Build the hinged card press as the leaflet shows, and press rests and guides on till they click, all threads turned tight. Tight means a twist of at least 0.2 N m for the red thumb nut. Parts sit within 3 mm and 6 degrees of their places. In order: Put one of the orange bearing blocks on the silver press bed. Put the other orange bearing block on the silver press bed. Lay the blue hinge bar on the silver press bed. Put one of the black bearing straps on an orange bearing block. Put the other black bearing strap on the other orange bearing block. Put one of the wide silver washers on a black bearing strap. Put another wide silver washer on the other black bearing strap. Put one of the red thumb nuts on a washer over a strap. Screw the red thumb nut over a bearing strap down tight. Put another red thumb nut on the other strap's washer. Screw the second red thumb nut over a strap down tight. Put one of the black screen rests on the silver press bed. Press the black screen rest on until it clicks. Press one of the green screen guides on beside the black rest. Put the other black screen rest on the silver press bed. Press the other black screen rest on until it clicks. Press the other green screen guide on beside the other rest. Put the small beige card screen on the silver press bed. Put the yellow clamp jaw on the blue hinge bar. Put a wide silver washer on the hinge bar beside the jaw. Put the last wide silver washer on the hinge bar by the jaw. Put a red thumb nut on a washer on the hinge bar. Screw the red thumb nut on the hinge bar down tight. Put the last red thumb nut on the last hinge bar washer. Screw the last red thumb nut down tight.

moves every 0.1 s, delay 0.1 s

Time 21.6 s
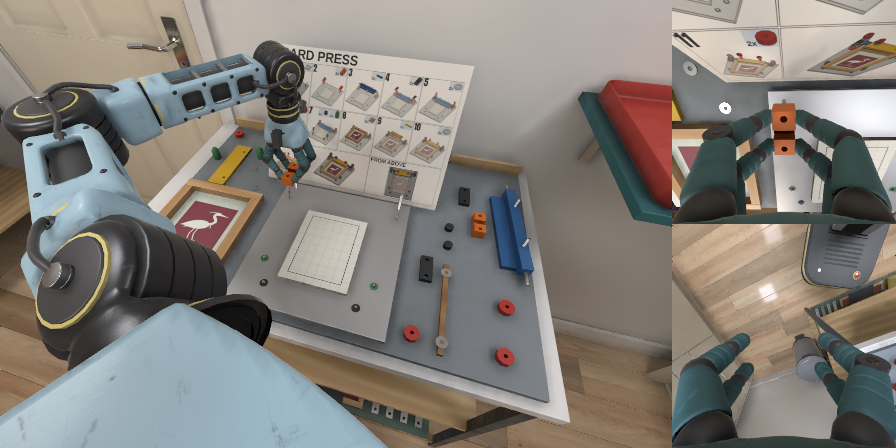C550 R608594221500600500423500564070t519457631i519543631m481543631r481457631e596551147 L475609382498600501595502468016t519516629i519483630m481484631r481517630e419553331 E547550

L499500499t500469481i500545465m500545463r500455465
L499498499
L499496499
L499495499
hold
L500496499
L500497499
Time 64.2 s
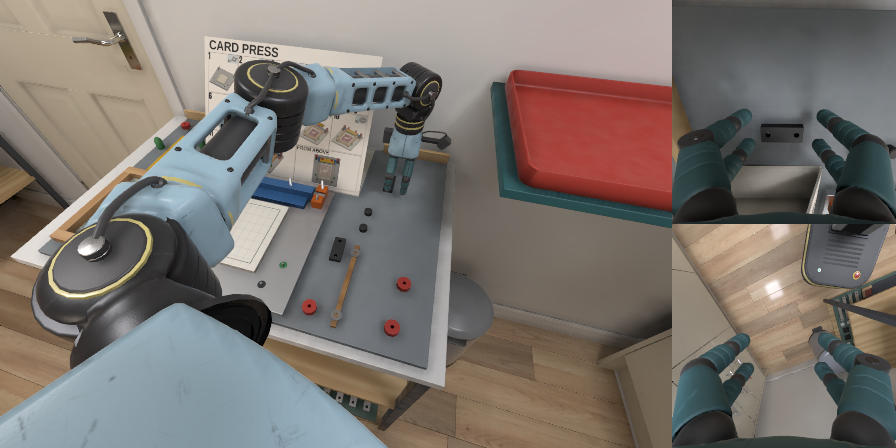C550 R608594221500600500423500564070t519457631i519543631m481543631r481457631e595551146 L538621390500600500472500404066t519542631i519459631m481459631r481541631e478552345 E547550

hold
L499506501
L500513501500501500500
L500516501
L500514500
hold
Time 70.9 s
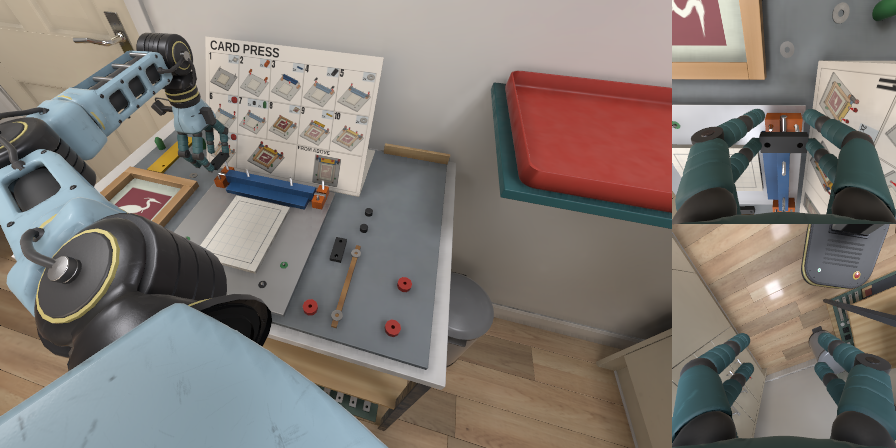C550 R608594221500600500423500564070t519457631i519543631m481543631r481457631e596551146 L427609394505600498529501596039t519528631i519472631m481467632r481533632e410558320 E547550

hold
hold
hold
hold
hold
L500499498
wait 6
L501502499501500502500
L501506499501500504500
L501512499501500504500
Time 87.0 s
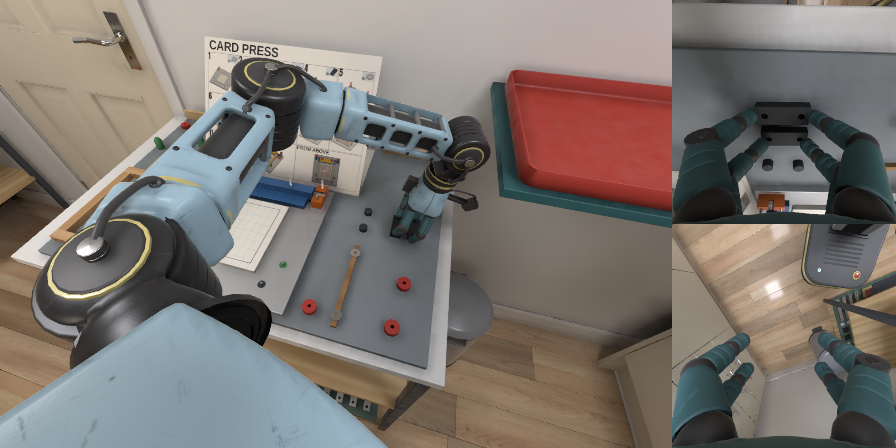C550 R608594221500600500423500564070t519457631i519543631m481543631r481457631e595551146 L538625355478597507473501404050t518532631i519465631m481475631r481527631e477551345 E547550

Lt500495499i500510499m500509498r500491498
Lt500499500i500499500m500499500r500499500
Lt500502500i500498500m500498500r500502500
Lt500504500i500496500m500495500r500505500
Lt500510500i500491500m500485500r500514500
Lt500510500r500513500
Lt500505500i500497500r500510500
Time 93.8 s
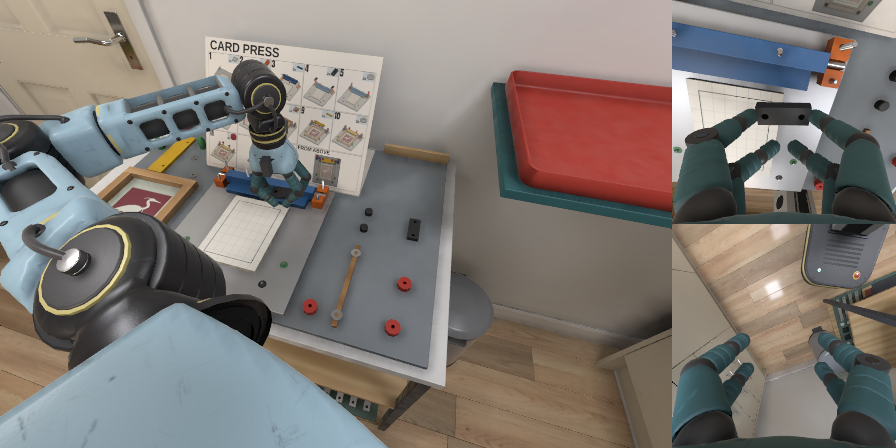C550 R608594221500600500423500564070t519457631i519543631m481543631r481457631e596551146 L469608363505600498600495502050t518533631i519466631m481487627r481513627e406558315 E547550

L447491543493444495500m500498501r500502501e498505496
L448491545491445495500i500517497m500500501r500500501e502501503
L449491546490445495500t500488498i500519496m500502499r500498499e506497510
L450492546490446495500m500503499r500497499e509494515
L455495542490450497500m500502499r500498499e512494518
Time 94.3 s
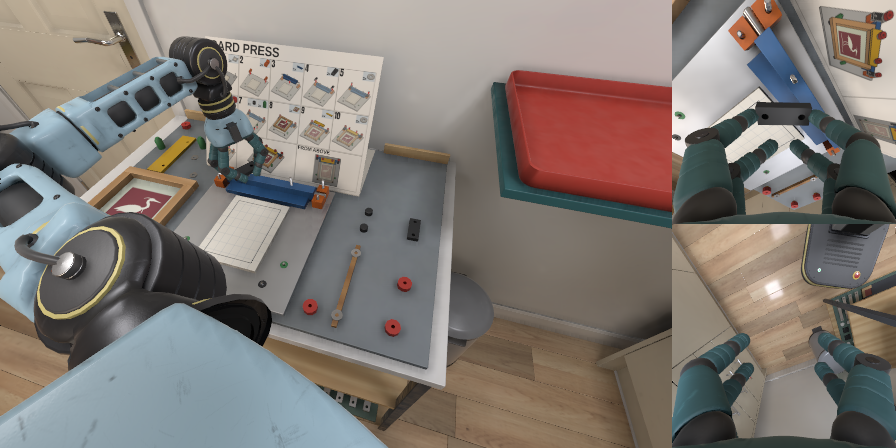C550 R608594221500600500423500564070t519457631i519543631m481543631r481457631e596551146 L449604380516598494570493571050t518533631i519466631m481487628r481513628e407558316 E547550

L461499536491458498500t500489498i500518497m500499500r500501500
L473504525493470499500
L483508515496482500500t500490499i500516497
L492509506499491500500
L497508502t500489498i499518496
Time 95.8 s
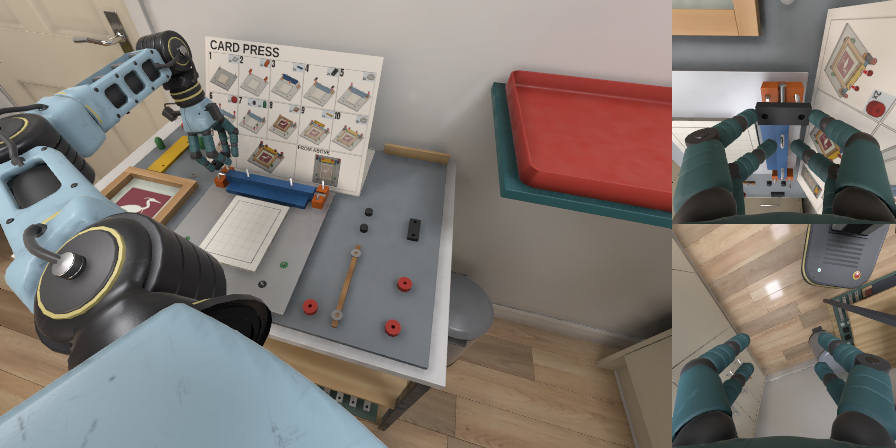C550 R608594221500600500423500564070t519457631i519543631m481543631r481457631e596551146 L436608392523597493528501596050t518533631i519466631m481485628r481515628e410557321 E547550

Li499522495
L500498498t500488498i499520496m500502500r500498500
Lt500490499i499518497m500497501r500503501
Lt500492499i499515498m500494502r500506502
Lt500493499i499512498m500493502r500507502
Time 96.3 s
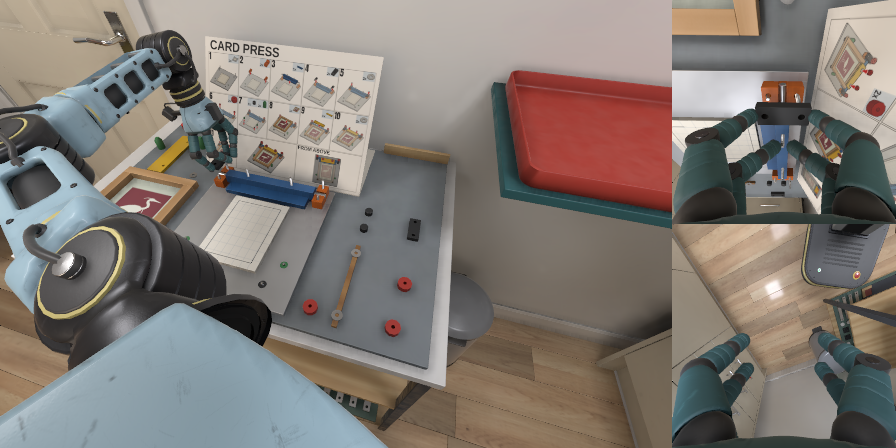C550 R608594221500600500423500564070t519457631i519543631m481543631r481457631e596551146 L436608392523597493528501596050t518533631i519466631m481487628r481513628e410557321 E547550

Li499512498m500494502r500506502
Lt500490499i499516497m500499500r500501500
Lt500487498i499521496m500506498r500494498
Lt500486498i499523495m500509497r500491497
Lt500486497
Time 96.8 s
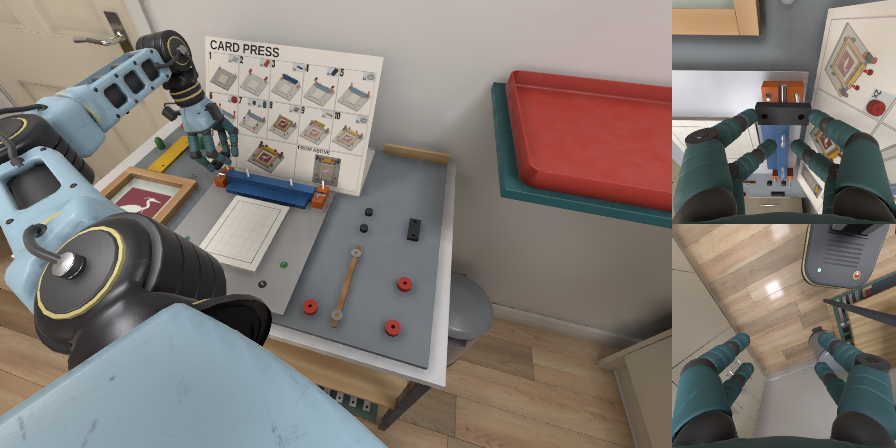C550 R608594221500600500423500564070t519457631i519543631m481543631r481457631e596551146 L436608392523597493528501596050t518532631i519466631m481486628r481514628e410557321 E547550

Lt500488498i499520496m500502500r500498500
Lt500490498i499516497m500496501r500504501
Lt500495499i499510498m500489503r500511503
Lt500496500i499508499m500489503r500511503
Li499509499
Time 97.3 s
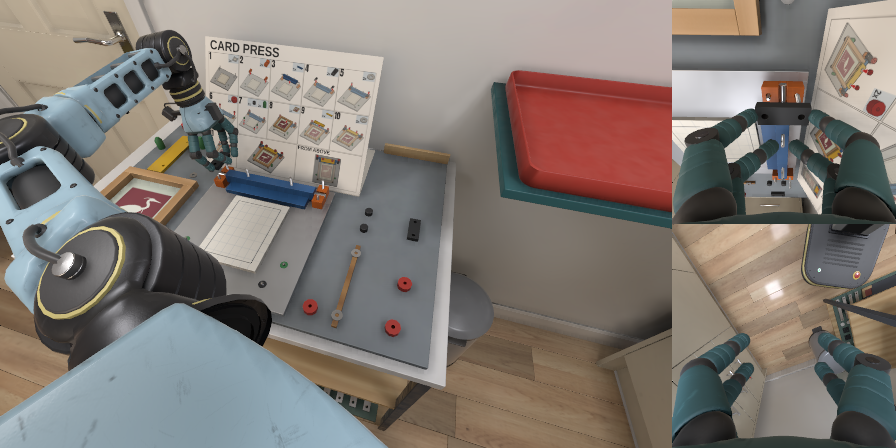C550 R608594221500600500423500564070t519457631i519543631m481543631r481457631e596551146 L436608392523597493528501596051t518533631i519465631m481484629r481516629e410557321 E547550

Lt500492499i499513498m500499500r500501500
Lt500489498i499518497m500507498r500493498
L499500499t500486497i499521495m500510496r500490496
L498502499500500499500t500486497i499523495m500510497r500490497
L498505499i499523495
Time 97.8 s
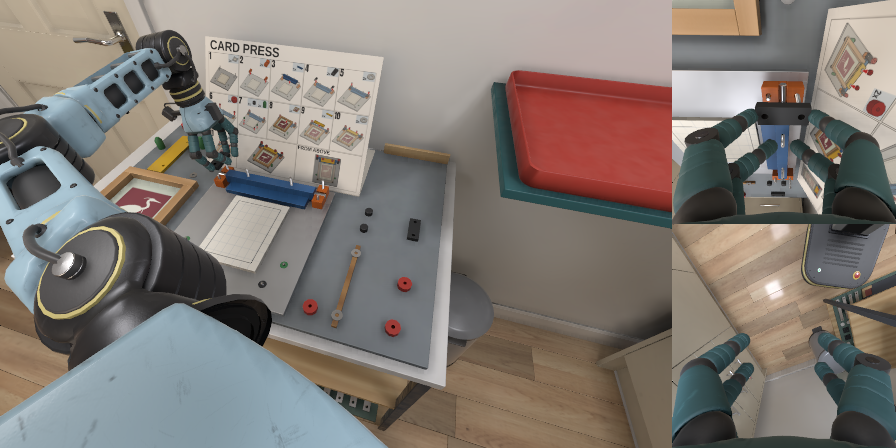C550 R608594221500600500423500564070t519457631i519543631m481543631r481457631e596551146 L436608392523597493528501596050t518532631i519466631m481488627r481512627e410557321 E547550

L498506499t500488498i499521496m500501500r500499500
L499510499t500490498i499518496m500496501r500504501
L499515499t500493499i499512498m500491503r500509503
L500518499t500495500i499509499m500490503r500510503
L500517499t500493499i499512498m500495502r500506502
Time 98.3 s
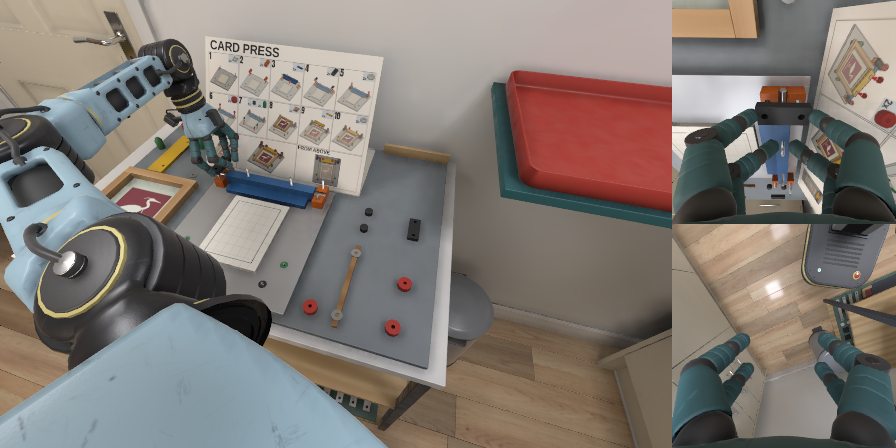C550 R608594221500600500423500564070t519457631i519543631m481543631r481457631e596551146 L436612392524597492529501596051t518533631i519465631m481485628r481515628e410557321 E547550

L500513499t500490498i499518497m500503499r500497499
Lt500486497i499523495m500509497r500490497
Li499523495m500509497
Li499522495r500494498
Lt500489498i499520496m500499500r500501500
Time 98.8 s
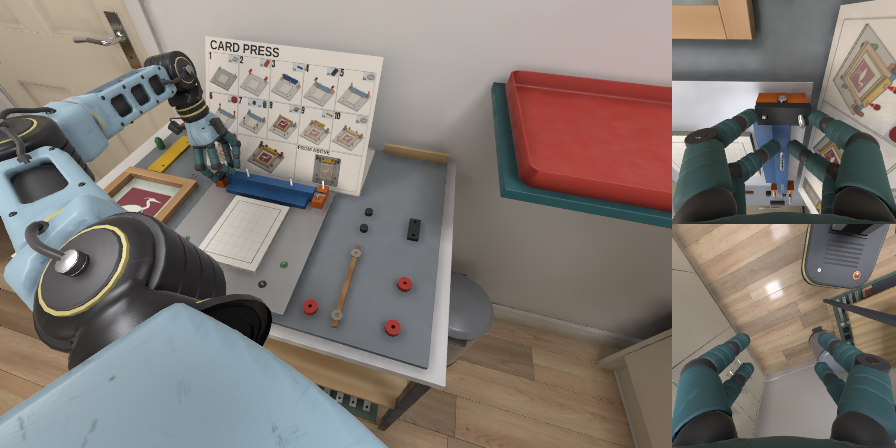C550 R608594221500600500423500564070t519457631i519543631m481543631r481457631e596551146 L436616392524597492528501596050t518532631i519466631m481490627r481510627e410557321 E547550

Lt500491499i499516497m500495502r500506502
Lt500495500i499510499m500489503r500511503
Lt500498499i499505499m500496501r500504501
Lt500499500i500501500m500504499r500495499
Lt500501500i500498500m500505498r500495498
Lt500503500i500496500m500501499r500499499
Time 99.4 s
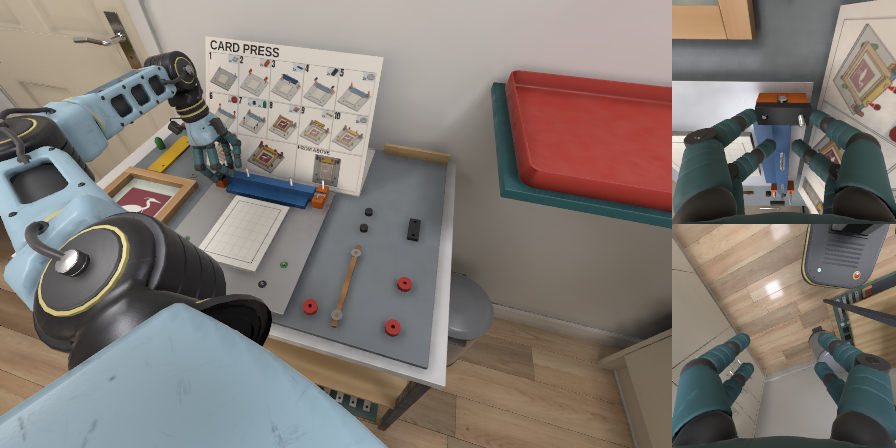C550 R608594221500600500423500564070t519457631i519543631m481543631r481457631e596551146 L436616392523597493528500596052t518533631i519465631m481485628r481515628e410557321 E547550

Lt500510500i500490500m500484502r500516502
Lt500511500i500490500m500477503r500523503
Lt500504500i500496500m500479503r500522503
Lt500498500i500503500m500486502
Li500505500m500492501r500508501
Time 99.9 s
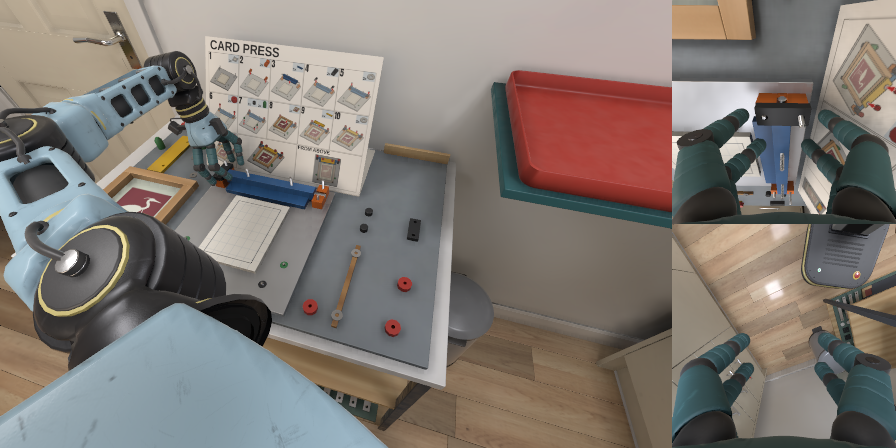C550 R608594221500600500423500564070t519457631i519543631m481543631r481457631e596551146 L436616392524597493528500596072t518543631i519455631m481469630r481531630e410557321 E547550

Lr500504500
hold
hold
L500491499m500499500r500501500
L504483498501502500500
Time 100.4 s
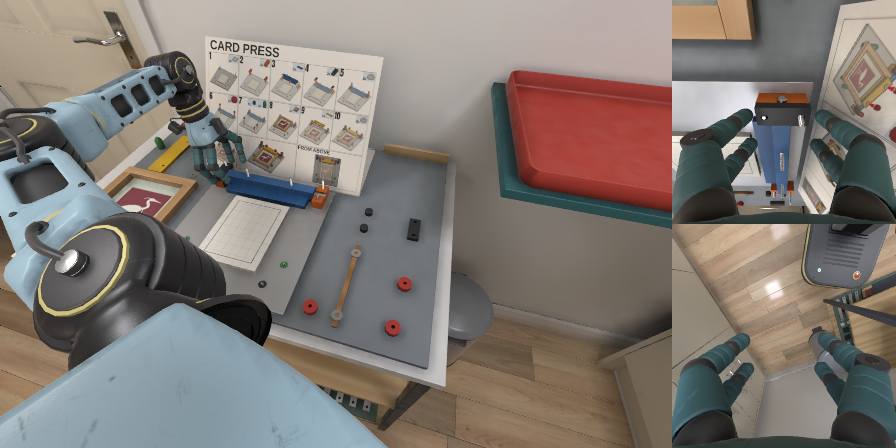C550 R608594221500600500423500564070t519457631i519543631m481543631r481457631e596551146 L436616392524597493528500596064t518540631i519460631m481461631r481539631e410557321 E547550

L517477493502507501500
L533475487504513501500e498503498
L549480481505520502500
L559487477506524502500
L565493475506526502500
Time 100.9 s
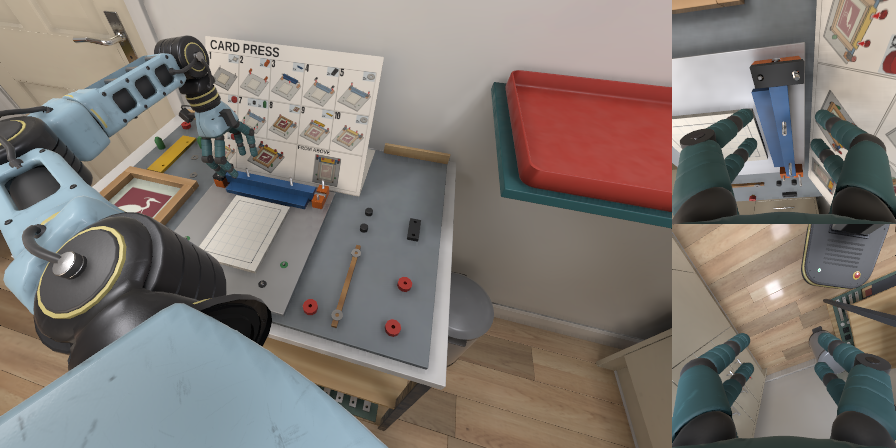C550 R608594221500600500423500564070t519457631i519543631m481543631r481457631e596551146 L448608388520598494545497589064t518540631i519460631m481461631r481539631e410557320 E547550

L567497474506527502500
L568498474506528502500
L569499474506529502500
L569499474506529502500
L569500473505529502500
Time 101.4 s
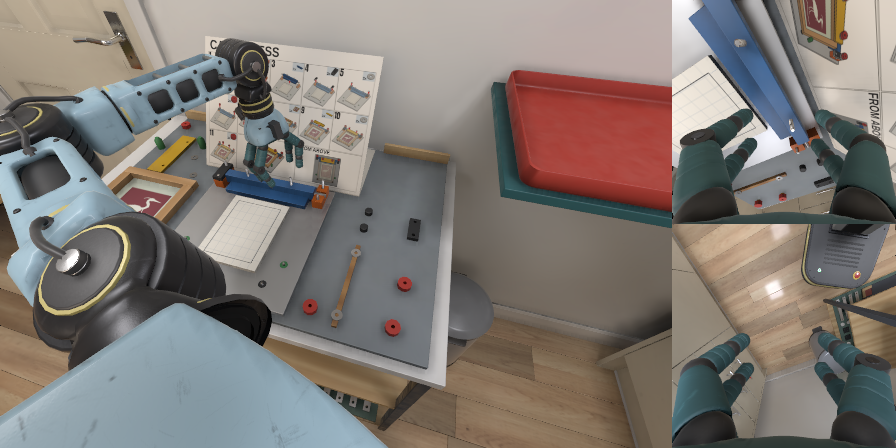C550 R608594221500600500423500564070t519457631i519543631m481543631r481457631e596551146 L472607380515599495572493569064t518540631i519460631m481461631r481539631e413555324 E547550

L569500473504529502500
L569500473504529502500
L569500474504529502500
L569500474504529502500e548486528
L569499474504528503500e552483527
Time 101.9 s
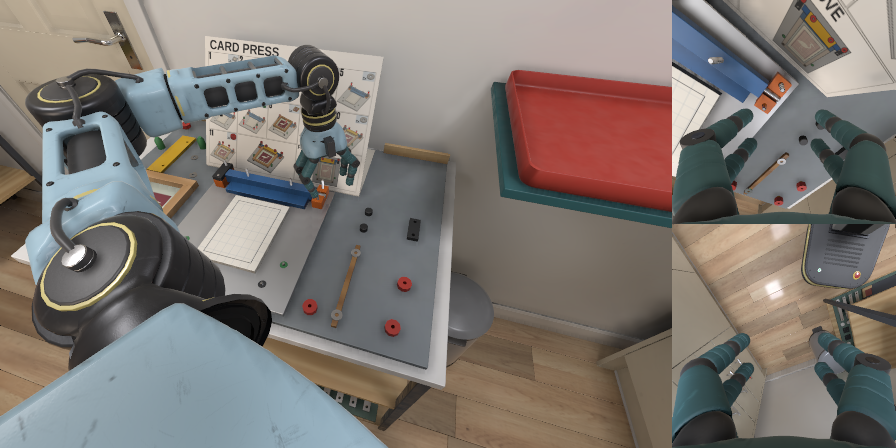C550 R608594221500600500423500564070t519457631i519543631m481543631r481457631e596551146 L499607370509600497593493535064t518540631i519460631m481461631r481539631e425551334 E547550

L568499474503528503500
L568499474503528503500
L568501475503528503500
L566508475502528503500
L562515476502526503500
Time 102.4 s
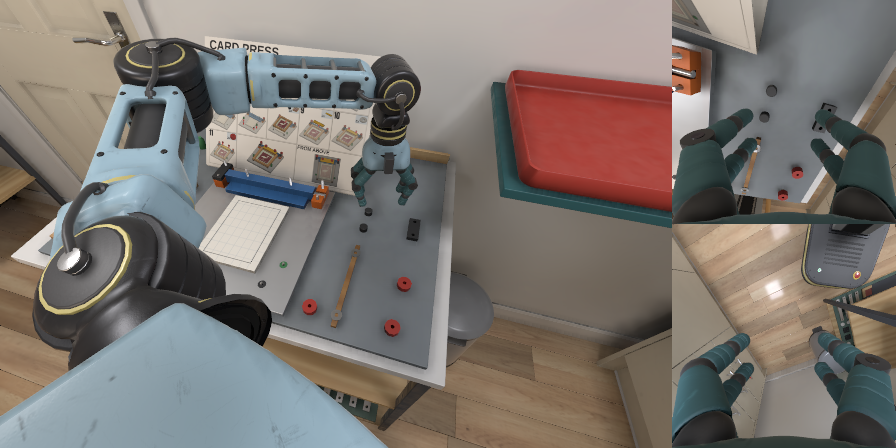C550 R608594221500600500423500564070t519457631i519543631m481543631r481457631e596551146 L526607360503600499600497497064t518540631i519460631m481461631r481539631e447545344 E547550

L549524481501521502500
L534530486501514501500
L518530492501508500500
L508524496
L502516499
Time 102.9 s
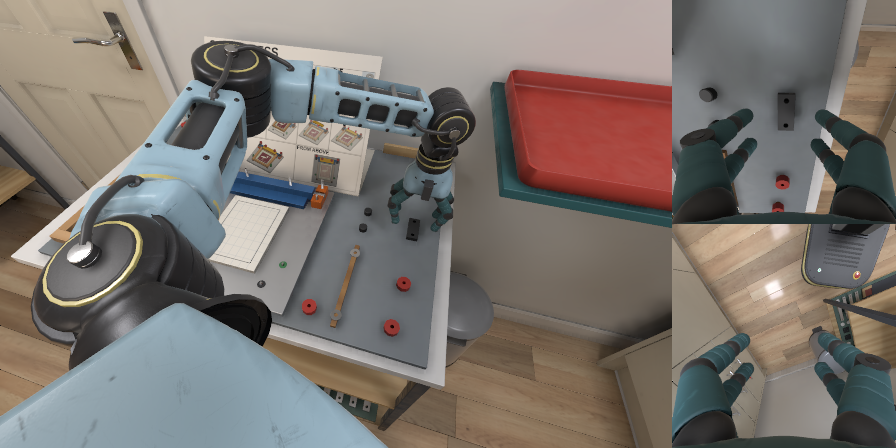C550 R608594221500600500423500564070t519457631i519543631m481543631r481457631e595551146 L542618354499600500596501473064t518540631i519460631m481461631r481539631e468547346 E547550

L500510500
L499506500
L499504500
hold
hold
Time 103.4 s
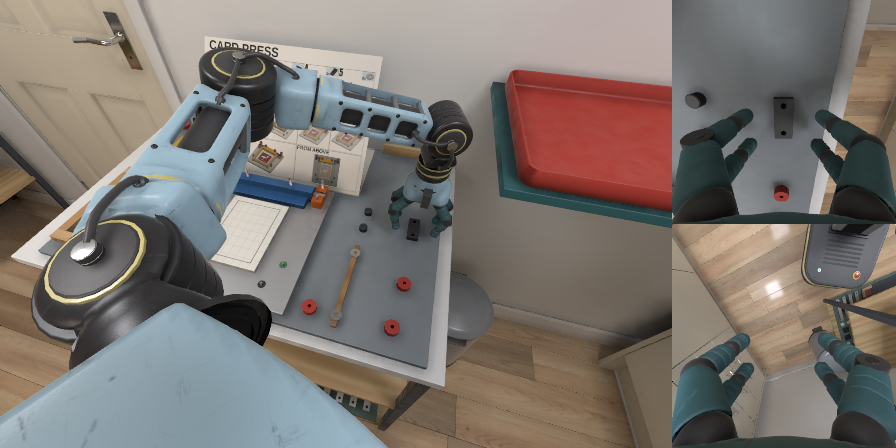C550 R608594221500600500423500564070t519457631i519543631m481543631r481457631e595551146 L543621354500600500596500473064t518540631i519460631m481461631r481539631e468548346 E547550

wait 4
L498500500
hold
hold
L499500500
hold
hold
L499502500t500488500i500512500m500512500r500488500
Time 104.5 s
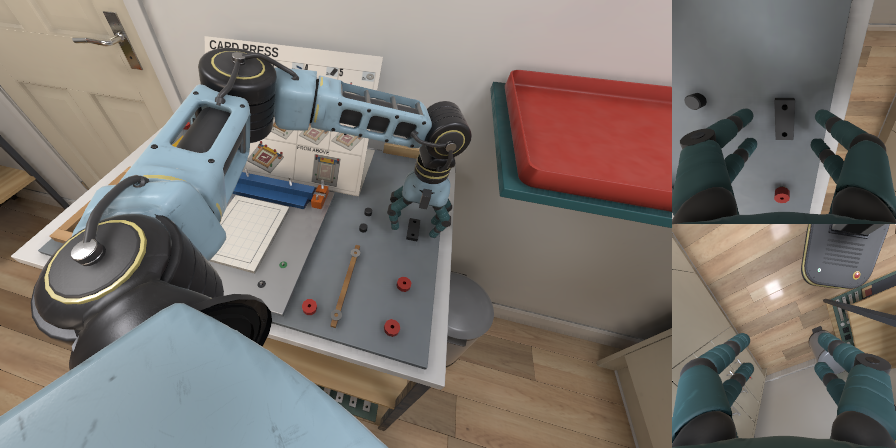C550 R608594221500600500423500564070t519457631i519543631m481543631r481457631e595551146 L542621354500600500596500473064t518540631i519460631m481461631r481539631e468549346 E547550

L499504500e504500500
L500507500t500488500i500512500m500512500r500488500e505500500
Re501499501 L500508500t500494499i500509498m500509498r500491498
L499508500t500481494i500528490m500528490r500472490e504503500
L499508500t500494499i500510498m500510498r500491498e503503500
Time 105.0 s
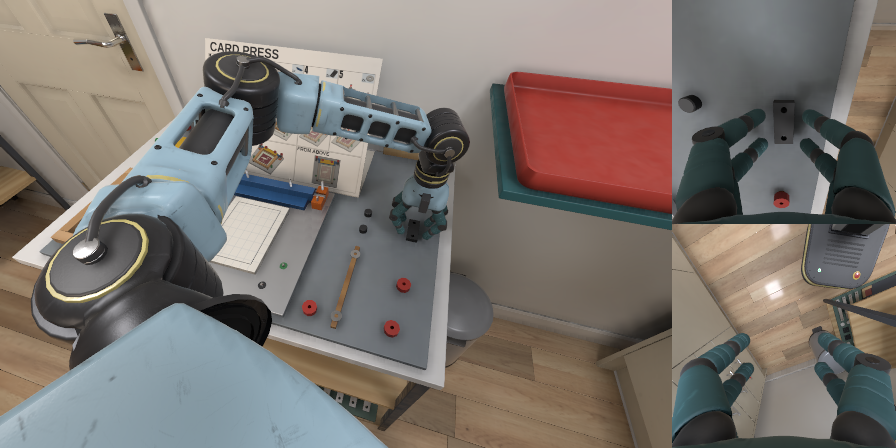C550 R608595221500600500423500564070t519457631i519543631m481543631r481457631e595551146 L543624354500600500596500473034t518526631i519475630m481476631r481525630e469549346 E547550

Re500498501 L499507500t500503502i500495502m500494502r500505502e503501500
L499508500t500509503m500486504
Lm500488503r500516505
Lm500495501r500513503
hold
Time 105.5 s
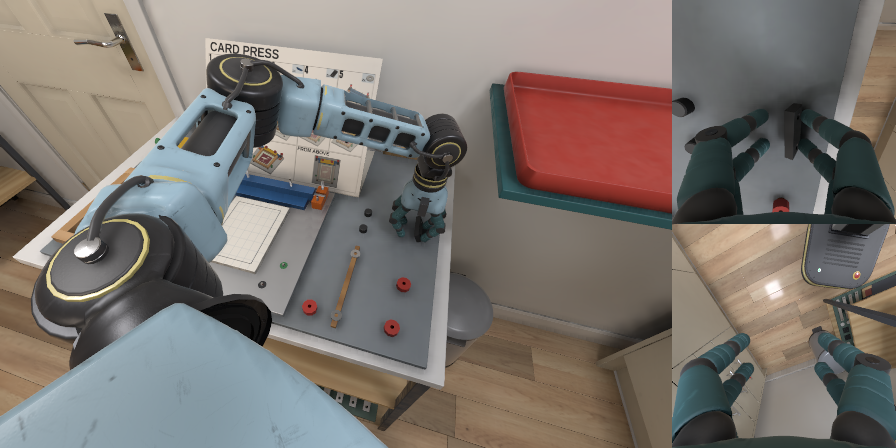C550 R608595221500600500423500564070t519457631i519543631m481543631r481457631e595551146 L543627355500600500596500473033t518525631i519476631m481475631r481526631e469550346 E547550

Lr500504501
hold
Li500498500
L499501500r500503501
L499496500t501501500
L499490500m500498500
L499487500r500502501
L499487499t500499500r500498500
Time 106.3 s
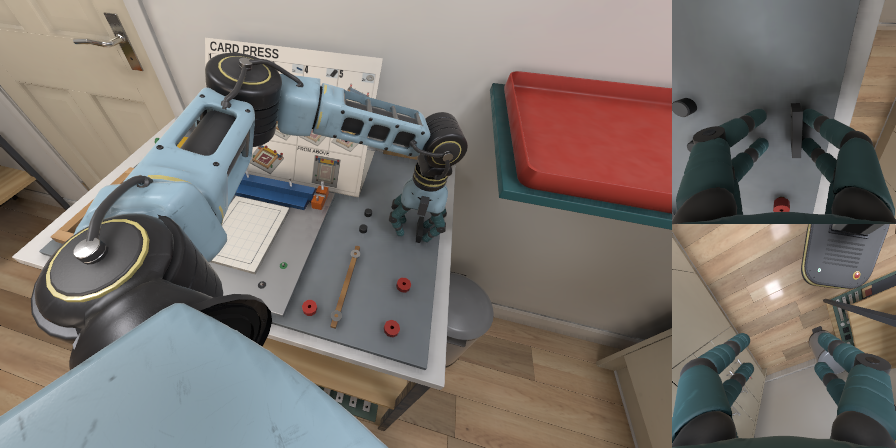C550 R608595221500600500423500564070t519457631i519543631m481543631r481457631e595551146 L543625354500600500596500473036t519526631i519474631m481474631r481529632e469550346 E547550

L499490499t499499500i500501500m500501500r500497499
L499493499m500501500
L499496500
L499497500
hold
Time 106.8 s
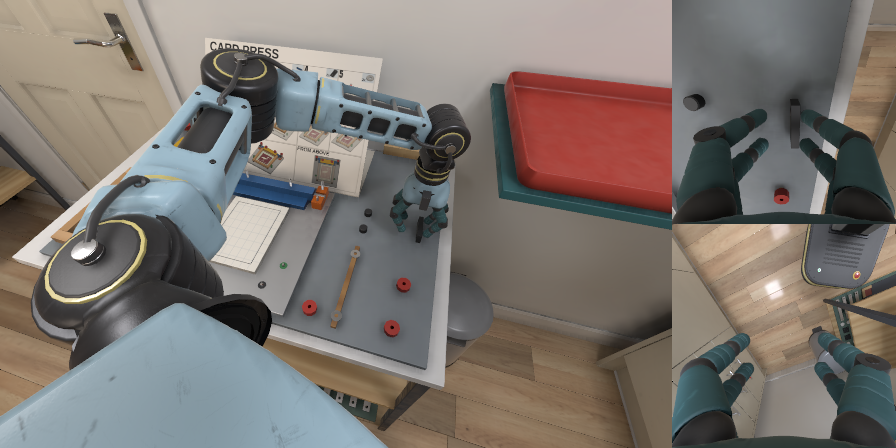C550 R608595221500600500423500564070t519457631i519543631m481543631r481457631e595551146 L543622354500600500596500473034t518525631i519475631m481474631r481526631e468549346 E547550

hold
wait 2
L498502500500498500500
L496503500500496500500
L494503501
L493502502
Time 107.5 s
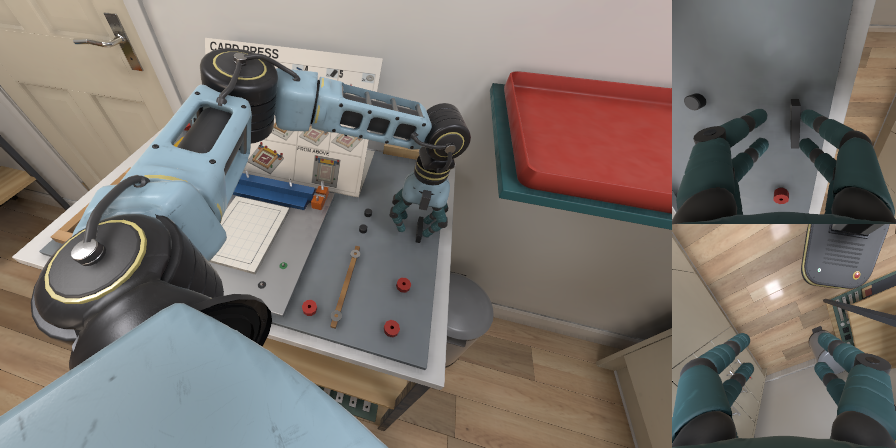C550 R608595221500600500423500564070t519457631i519543631m481543631r481457631e595551146 L542622354500600500597500474034t518525631i519475631m481475631r481526631e468549346 E547550

L492501502
L492500502
hold
hold
L498499500
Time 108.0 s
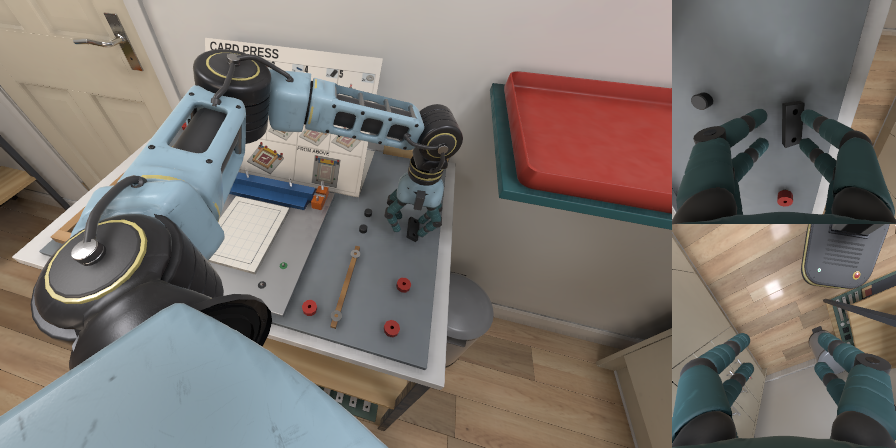C550 R608595221500600500423500564070t519457631i519543631m481543631r481457631e595551146 L540623355500600500597500476034t518525631i519475631m481475631r481526631e466549346 E547550

hold
hold
L503504498
L506508497
L507512496
L505512497
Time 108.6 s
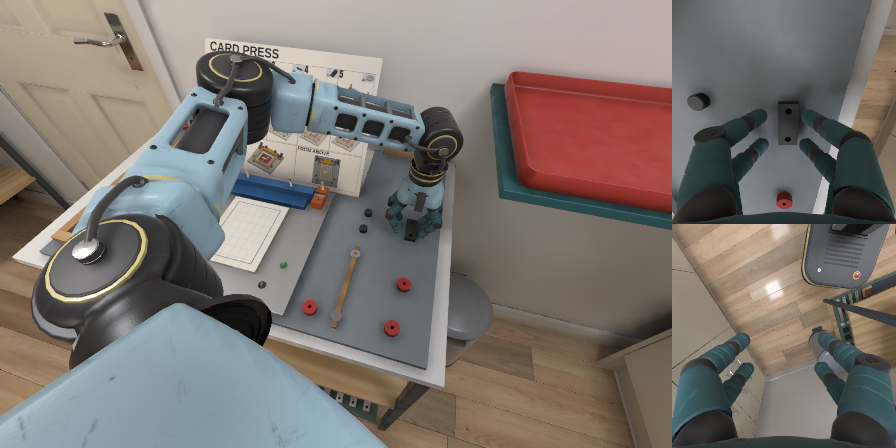C550 R608595221500600500423500564070t519457631i519543631m481543631r481457631e595551146 L541625355500600500597500476034t518525631i519475631m481475631r481526631e467550346 E547550

L502509498
hold
hold
hold
hold
Lt500489500i500511500m500511500r500489500
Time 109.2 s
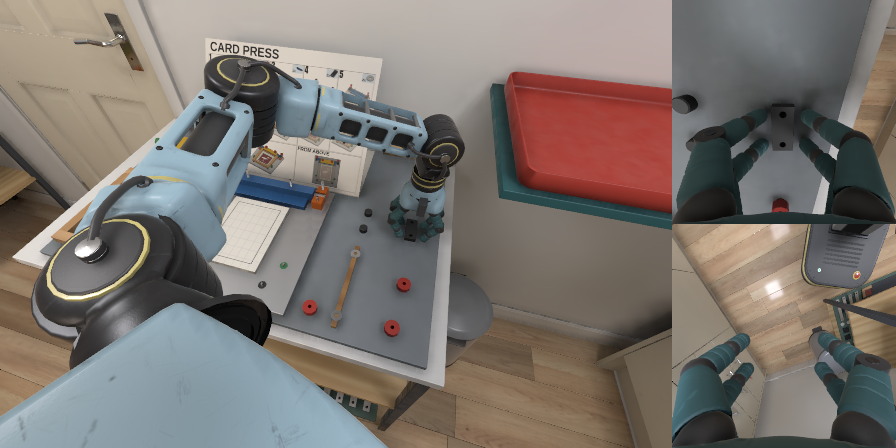C550 R608595221500600500423500564070t519457631i519543631m481543631r481457631e595551146 L542627355500600500597500476034t518525631i519475631m481475631r481526631e469551346 E547550

Lt500496499i500506499m500506499r500494499
Lt500491497i500513496m500515496r500487496
Lt500488495i500518493m500523492r500482493
L500499500m500520494
L500492500t500490497m500515495r500486495
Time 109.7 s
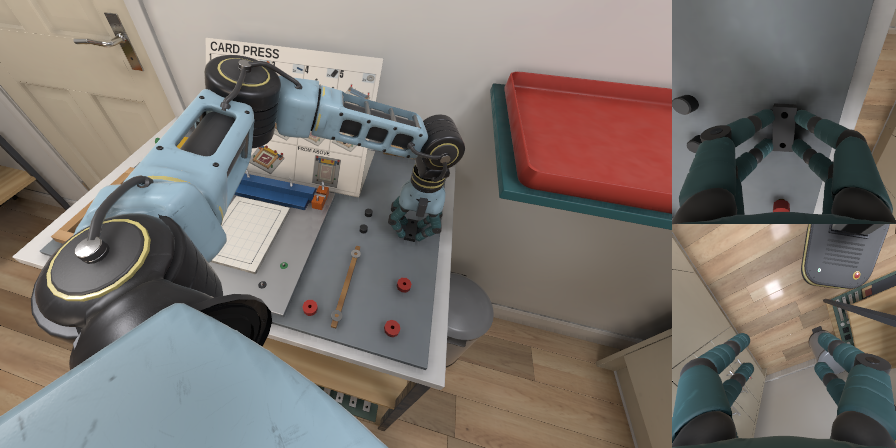C550 R608595221500600500423500564070t519457631i519543631m481543631r481457631e596551146 L542627355499600500597501476019t518518629i519483630m481481630r481516629e469551346 E547550

L495484501
L488475504
L474470509500501500500
L459469516
L447473521499502500500
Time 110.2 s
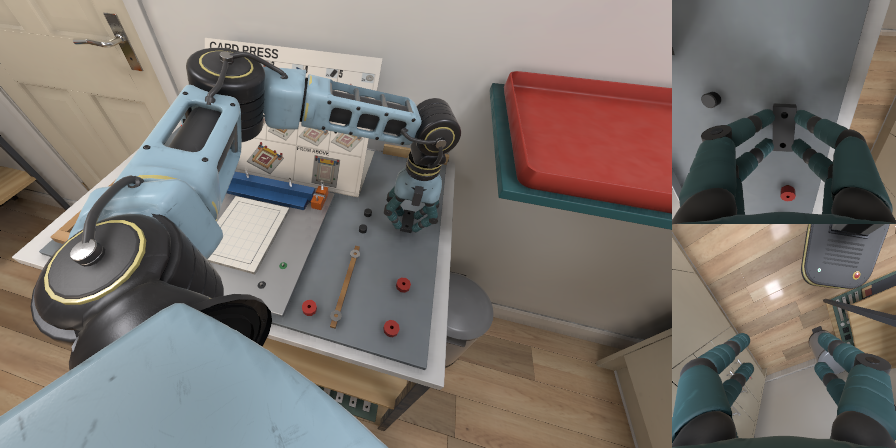C550 R608595221500600500423500564070t519457631i519543631m481543631r481457631e595551146 L537620356500600500597500476018t518518630i519483630m481481630r481516629e464549346 E547550

L440476524499502500500
L436479525
L435481525500502500500
L434482526500502501500
L434483526500502501500
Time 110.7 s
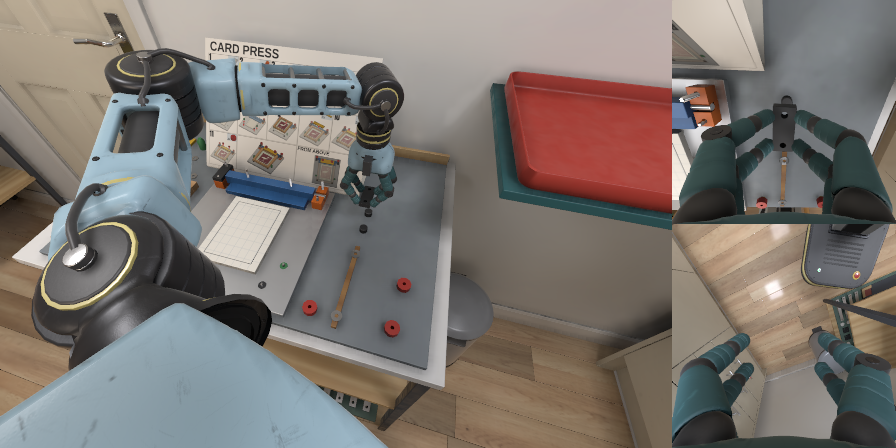C550 R608595221500600500423500564070t519457631i519543631m481543631r481457631e595551146 L514611366501600500596499474018t518518630i519483630m481481630r481516629e443548343 E547550

L438486524500502501500
L446490521
L459497515
L474504509
L487508504
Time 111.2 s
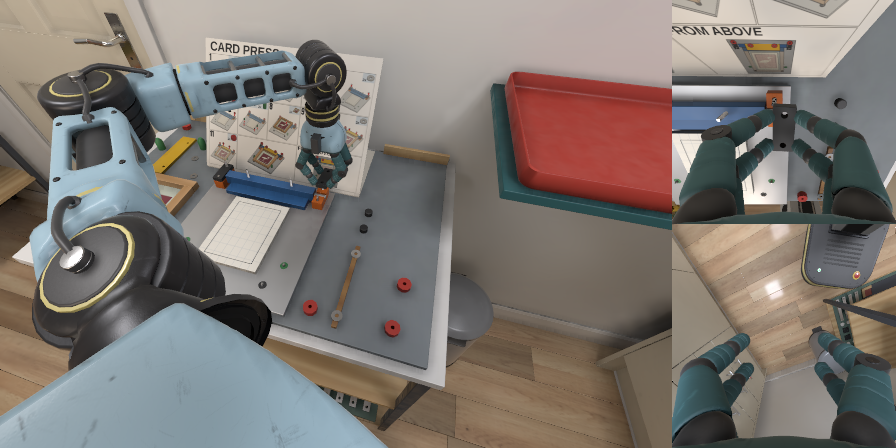C550 R608595221500600500423500564070t519457631i519543631m481543631r481457631e596551146 L493607375501600500596499472018t518518630i519483630m481481630r481516629e426551336 E547550

L495508501
L498506500
L499504499
L499503499
hold
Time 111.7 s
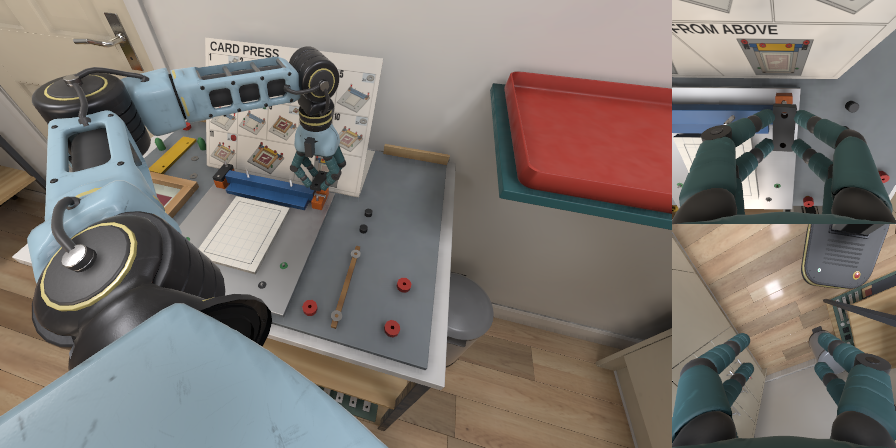C550 R608595221500600500423500564070t519457631i519543631m481543631r481457631e596551146 L491609375500600500596500472018t518518630i519483630m481481630r481516629e426551335 E547550

hold
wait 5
L500502499500499501500
L500505499500497502500
L500509499
L499511499500497501500
